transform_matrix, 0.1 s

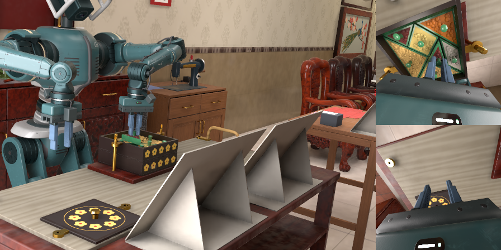R 429 -378 1005, 0 0 -100, 1 100 0, 40. L 418 -35 990, 0 0 -100, -51 -86 0, 14. Base. Camera 1483 -1350 1406, -53 82 -22, 83 56 9
right matrix: -1.000 0.012 -0.001 0.429 0.012 1.000 0.000 -0.378 0.001 0.000 -1.000 1.005; gripper: 0.040
left matrix: 0.859 -0.511 -0.004 0.418 -0.511 -0.859 0.002 -0.035 -0.005 0.001 -1.000 0.990; gripper: 0.014
base: 0.000 0.000 0.000

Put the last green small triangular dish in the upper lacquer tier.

right matrix: -1.000 0.012 0.000 0.429 0.012 1.000 0.000 -0.378 0.000 0.000 -1.000 1.005
left matrix: 0.859 -0.511 -0.004 0.419 -0.511 -0.859 0.002 -0.035 -0.005 0.001 -1.000 0.986; gripper: 0.000
